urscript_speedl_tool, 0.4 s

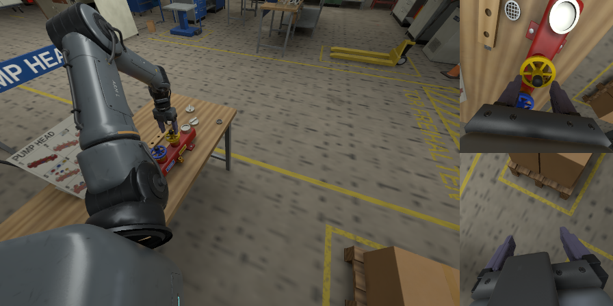R 239 746 -238, 46 88 13, 26 0 -96, 94. L -307 588 613, -2 99 -16, 99 0 -14, 58. Base. Head 75 52. Camera 1594, 0 78 62, 100 0 0

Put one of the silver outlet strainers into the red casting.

speedl(in_tool([0.000, 0.000, 0.000, 0.00, 0.00, 0.00]), a=5) # right
rq_move(0) # right
speedl(in_tool([0.056, -0.059, -0.074, 0.12, 0.00, 0.75]), a=5) # left
rq_move(98) # left
set_base([0.000, 0.000, 0.000])
set_head([0.00, 0.00])
